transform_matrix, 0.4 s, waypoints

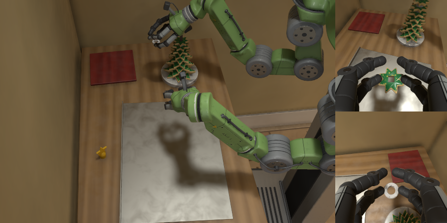R 580 -288 1100, 77 -1 -64, -1 -100 0, 6, tips 18 -13 145, 18 9 145, -18 20 147, -18 -20 146. L 504 -34 1062, 21 -73 -64, -96 -28 0, 17, tips 18 17 145, 18 -16 145, -18 -24 146, -18 25 146. Base. Camera 561 802 2013, -2 -63 -78, -100 2 1
right matrix: 0.636 -0.011 0.771 0.580 -0.005 -1.000 -0.010 -0.288 0.771 0.002 -0.636 1.100; gripper: 0.006; thumb: 0.018 -0.013 0.145; index: 0.018 0.009 0.145; middle: -0.018 0.020 0.147; ring: -0.018 -0.020 0.146
left matrix: 0.177 -0.961 0.213 0.504 -0.620 -0.277 -0.734 -0.034 0.765 -0.002 -0.644 1.062; gripper: 0.017; thumb: 0.018 0.017 0.145; index: 0.018 -0.016 0.145; middle: -0.018 -0.024 0.146; ring: -0.018 0.025 0.146
base: 0.000 0.000 0.000

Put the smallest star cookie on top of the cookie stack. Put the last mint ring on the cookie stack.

right matrix: 0.636 0.149 0.757 0.500 0.099 -0.989 0.112 -0.308 0.765 0.003 -0.644 1.126; index: 0.018 0.009 0.144; middle: -0.018 0.012 0.145; ring: -0.018 -0.012 0.145
left matrix: 0.164 -0.967 0.194 0.501 -0.620 -0.255 -0.742 -0.061 0.767 0.001 -0.642 1.115; gripper: 0.016; thumb: 0.018 0.017 0.146; index: 0.018 -0.015 0.145; middle: -0.018 -0.017 0.145; ring: -0.018 0.019 0.145
